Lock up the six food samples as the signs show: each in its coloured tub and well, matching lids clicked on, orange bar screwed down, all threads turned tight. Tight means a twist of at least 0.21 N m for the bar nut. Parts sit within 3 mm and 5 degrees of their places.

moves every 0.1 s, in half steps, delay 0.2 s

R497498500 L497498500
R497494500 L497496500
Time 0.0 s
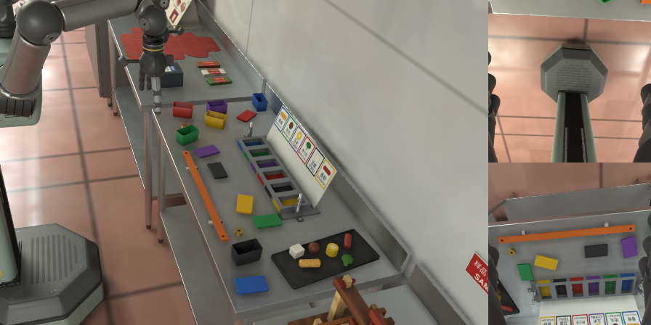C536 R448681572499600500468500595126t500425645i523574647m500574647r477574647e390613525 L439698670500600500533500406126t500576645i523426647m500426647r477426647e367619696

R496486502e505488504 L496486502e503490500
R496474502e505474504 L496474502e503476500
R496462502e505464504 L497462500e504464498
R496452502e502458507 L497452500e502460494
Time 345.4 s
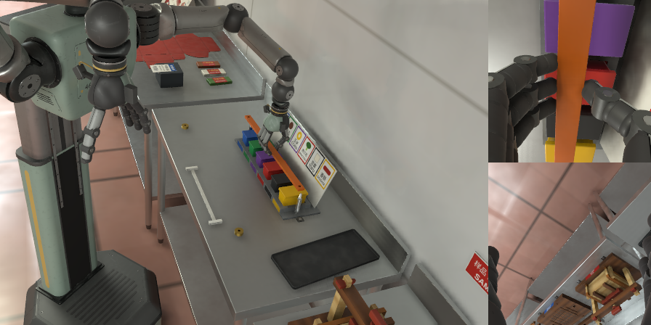C536 R448640452499600500549500587126t500425645i523574647m500574647r477574647e373573464 L553747617499600500594501535019t500519644i523483647m500483646r477483647e505648664

hold
L496496499501500498500
hold
hold
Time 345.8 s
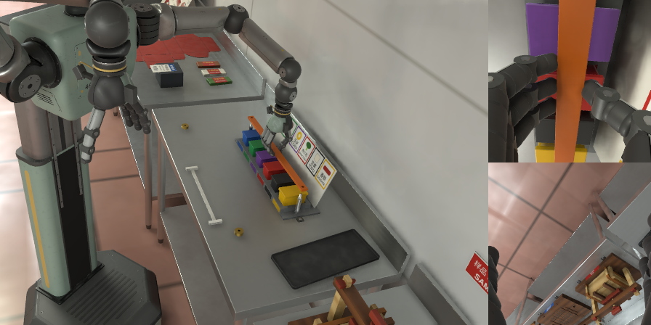C536 R448640452500600500549500587126t500425645i523574647m500574647r477574647e373573464 L553747618499600500594501535019t500519644i523483647m500483646r477483647e505648664

L498506496504500501500
L497514495506502502500
L497510495504502501500
hold
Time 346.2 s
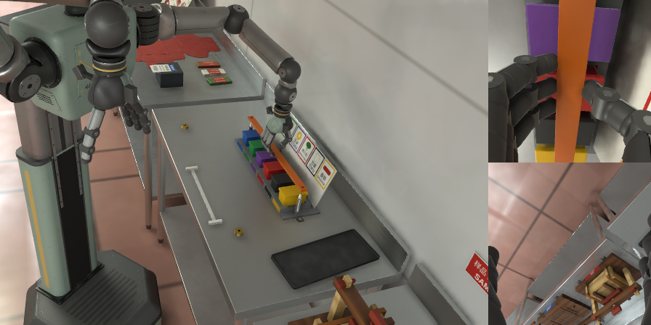C536 R448640452499600500549500587126t500425645i523574647m500574647r477574647e373573464 L553749617498600503594501535019t500519644i523483647m500483646r477483647e507649662

hold
hold
hold
L496496502
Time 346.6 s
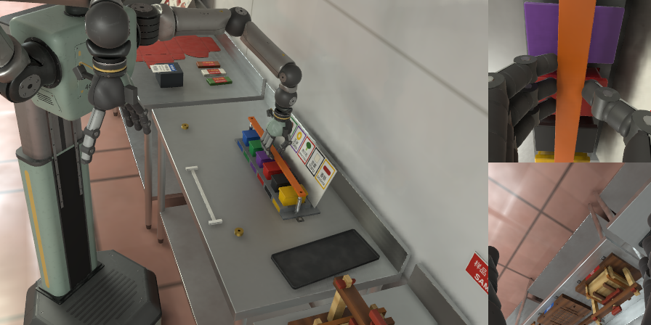C536 R448640452499600500549500587126t500425645i523574647m500574647r477574647e373573464 L553750617498600503594500534019t500519644i523483647m500483646r477483647e507649661

L497500503
L497504503
L496506502
L496508502
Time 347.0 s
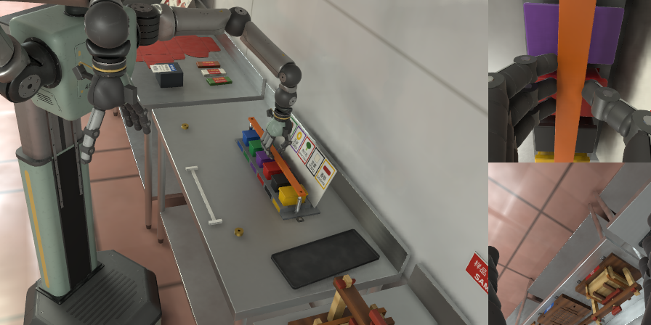C536 R448640452499600501549500587126t500425645i523574647m500574647r477574647e373573464 L553751617499600503594500534019t500519644i523483647m500483646r477483647e507649661

L496508502
L496508502
L496508502
L496508502
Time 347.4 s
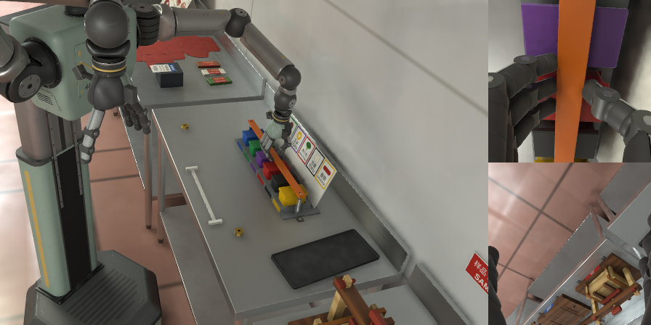C536 R448640452500600500549500587126t500425645i523574647m500574647r477574647e373573464 L553753617499600503594500534019t500519644i523483647m500483646r477483647e507650661

L497508503
L497510503
L496508502
L497496500
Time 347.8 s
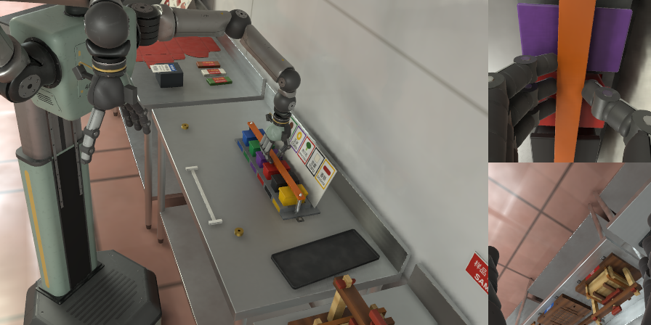C536 R448640452500600500549500587126t500425645i523574647m500574647r477574647e373573464 L553755617499600503594500534019t500519644i523483647m500483646r477483646e507651660

hold
hold
L496496502
hold
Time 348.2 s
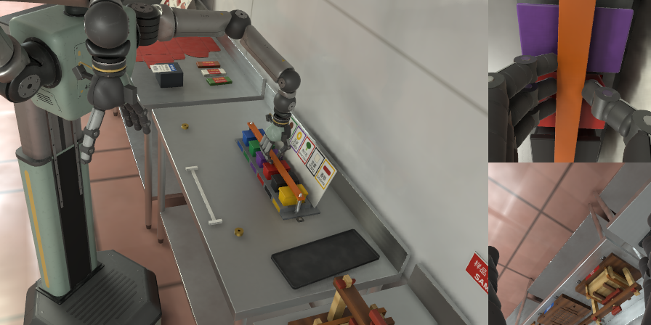C536 R448640452499600501549500587126t500425645i523574647m500574647r477574647e373573464 L553755617498600503594500534019t500519644i523483647m500483646r477483646e507651660

hold
L496502502
L496506502
hold
Lt500481492i500511496m500511496r500510497
hold
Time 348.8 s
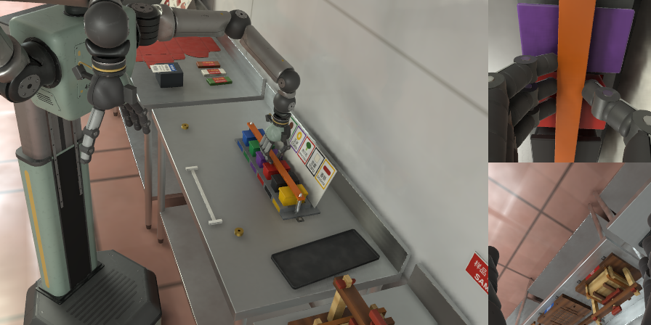C536 R447640452500600500549500587126t500425645i523574647m500574647r477574647e373573464 L553755617499600503594500534019t500519644i523483647m500483646r477484646e507651661

hold
L499498502500500500500
hold
L497498500
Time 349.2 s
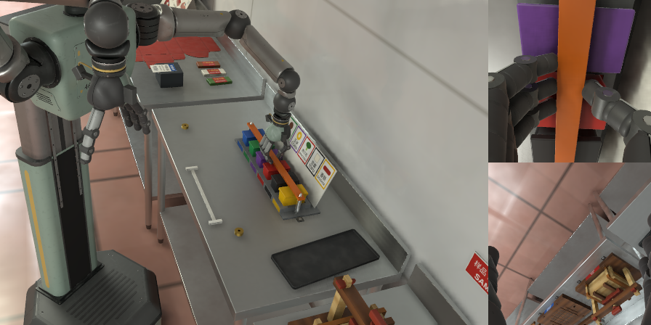C536 R448640452500600501549500587126t500425645i523574647m500574647r477574647e373573464 L553755617499600502594501534018t500519644i523483647m500483646r477483646e507651661

hold
L497496500500500500500
hold
hold
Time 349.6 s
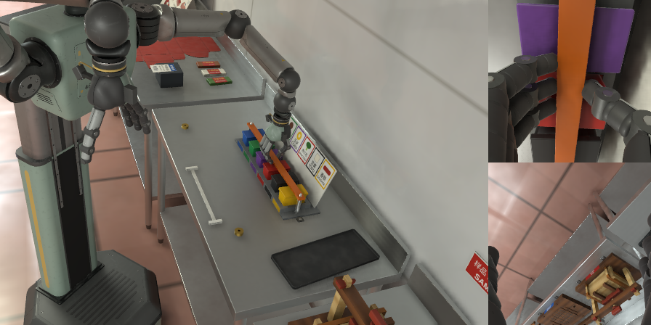C536 R448640452499600500549500587126t500425645i523574647m500574647r477574647e373573464 L553755617498600502594501534018t500519644i523483647m500483646r477483646e507651661

hold
Lt500482492
L497498500t500491497i500505498m500505498r500505499
Lt500501500i500500501m500500501r500501500
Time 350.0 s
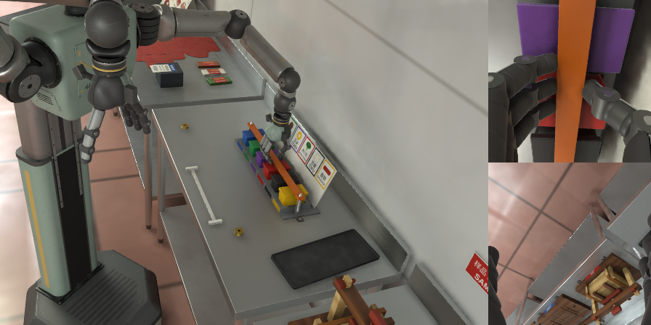C536 R448640452499600500549500587126t500425645i523574647m500574647r477574647e373573464 L553755617498600502594501534018t500519644i523483647m500483646r477483646e507651661

Li500499500m500499500r500499500
Li500499500m500499500
Lt500500499i500499499m500499499r500498500
Li500498500m500498500r500497500
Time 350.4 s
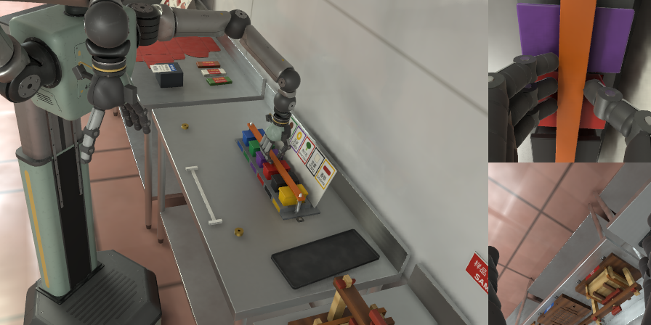C536 R448640452500600500549500587126t500425645i523574647m500574647r477574647e373573464 L553755617498600502594501534022t500522645i523481647m500482647r477483646e507651661

Lt500504500i500494500m500494500r500492500
Lt500508500i500493500m500493500r500489500
Lt500508500i500494500m500494500r500489500
Lt500504500r500494500
Lr500499500
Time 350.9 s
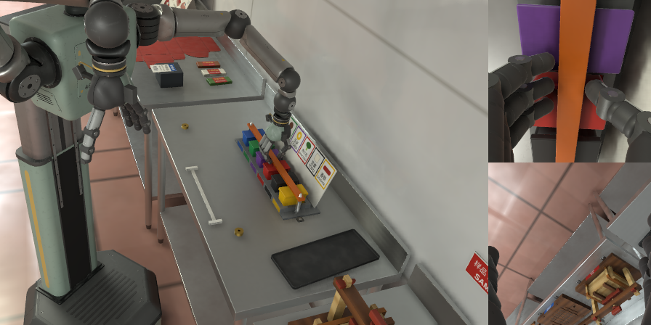C536 R448640452500600500549500587126t500425645i523574647m500574647r477574647e373573464 L553755617498600502594501534032t500526645i523476647m500476647r477475646e507651661

Lr500502500
hold
L499496502503500500500r500503500
L496480492503498500500r500501500
L489456475501492498500
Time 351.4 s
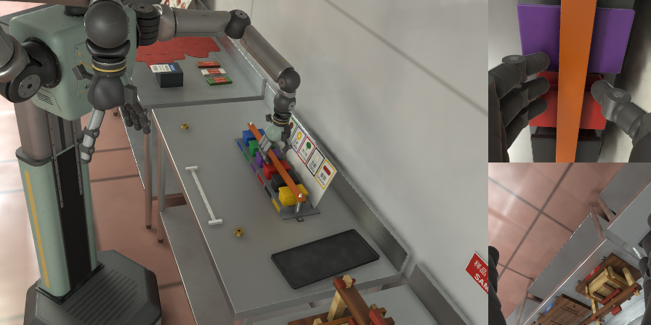C536 R448640452500600500549500587126t500425645i523574647m500574647r477574647e373573464 L553755617498600503594501534037t500529645i523474647m500474647r477473646e507651660

L475460445500486500500
L461484413500478500500
L453504391500470500500
L453510385500466500500i500499500m500499500r500499500
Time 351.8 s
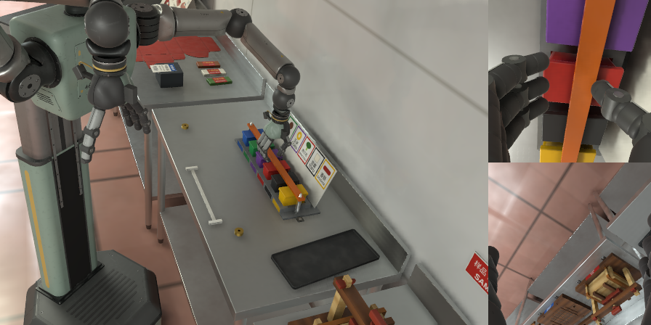C536 R448640453500600500549500587126t500425645i523574647m500574647r477574647e373573464 L549749606498600503590500544037t500529645i523474647m500474647r477474646e509650657

L450512385498462499500t500503500i500496500m500496500r500496500e529516425
L451510384498458499500e526504422
L453510391498458499500e524500416
L450510388498458499500
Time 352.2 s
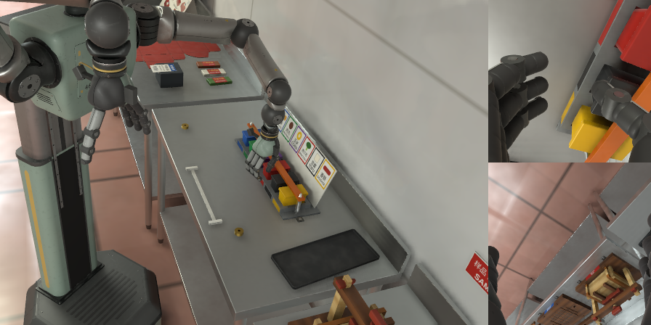C536 R448640452499600501549500587126t500425645i523574647m500574647r477574647e373573464 L539752581499600502574500567041t500530645i523471647m500471647r477471646e515653642

L450510385498460499500e514514402
L452510386498462499500e511504394
L457508393498466499500
L456508397498470499500
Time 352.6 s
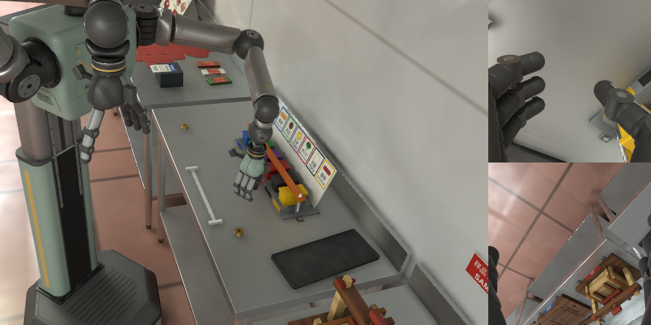C536 R448640452500600500549500587126t500425645i523574647m500574647r477574647e373573464 L529754556499600501551499586044t500532645i523470647m500470647r477470646e518654621

L461508415500478500500
L470506433498484499500
L479504456498490499500
hold
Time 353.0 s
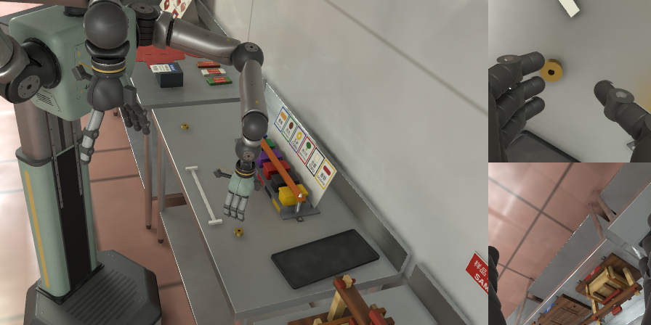C536 R448640452500600501549500587126t500425645i523574647m500574647r477574647e373573464 L520757535500600501534499594044t500532645i523470647m500470647r477470646e517658603

L498498499
hold
hold
hold
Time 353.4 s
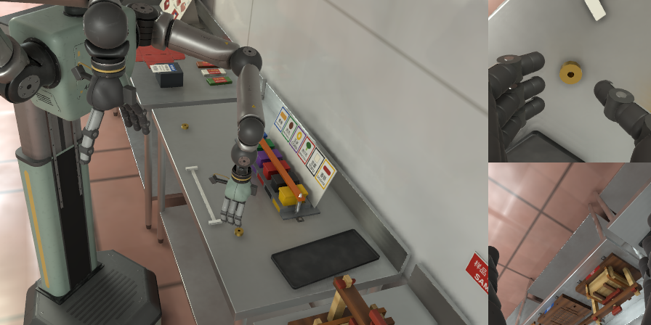C536 R448640452500600501549500587126t500425645i523574647m500574647r477574647e373573464 L520757534500600501533499594044t500532645i523470647m500470647r477470646e516659601

L499498504
L500500506
hold
hold
L500500503500496500500
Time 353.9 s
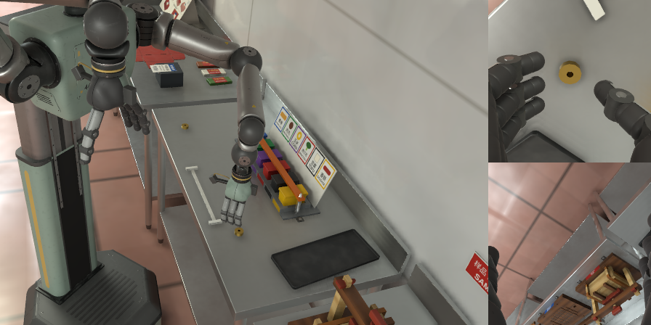C536 R448640452500600501549500587126t500425645i523574647m500574647r477574647e373573464 L520757534500600501533499594044t500532645i523470647m500470647r477470646e516659601

L508510499500474500500
L515524497500452500500
L513530497500440500500e492524491
L510528498498438499500e493522489
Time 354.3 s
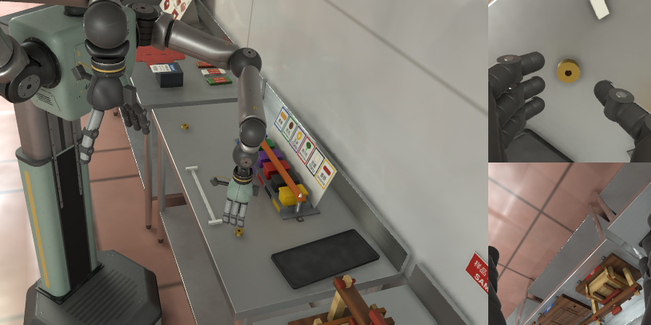C536 R447640452500600501549500587126t500425645i523574647m500574647r477574647e373573464 L522760534500600501515499599044t500532645i523470647m500470647r477470646e516661600

L506532500498438499500
L502536501500444500500
L500538503500466500500
L500534500498488499500
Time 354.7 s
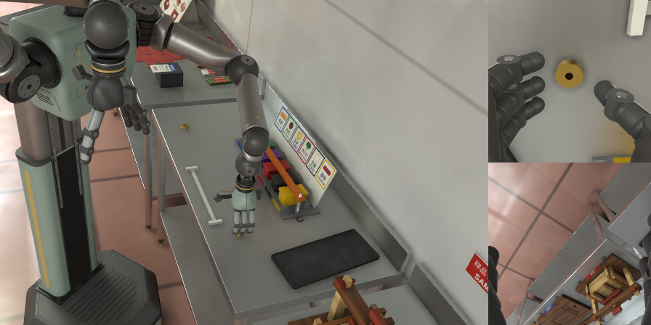C536 R448640452500600501549500587126t500425645i523574647m500574647r477574647e373573464 L524767533500600501470499595044t500532645i523470647m500470647r477470646e514667599

L499522502
hold
hold
hold
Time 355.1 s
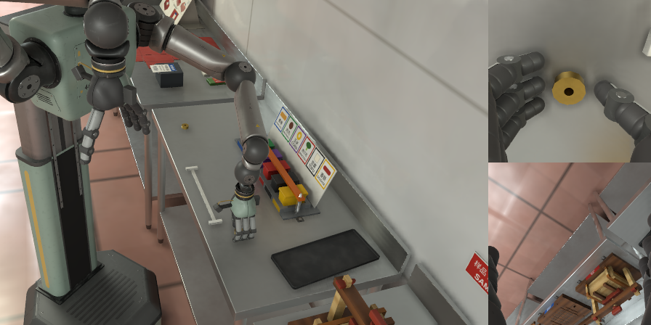C536 R448640452500600501549500587126t500425645i523574647m500574647r477574647e373573464 L524772533500600500465500594044t500532645i523470647m500470647r477470646e513670598

Lt500497500i500504500m500504500r500503500
Lt500493500i500508500m500507500r500506500
Lt500490500i500511500m500510500r500509500
Lt500489500i500506500m500507500r500511500
Lt500496500i500506499m500505500r500504500
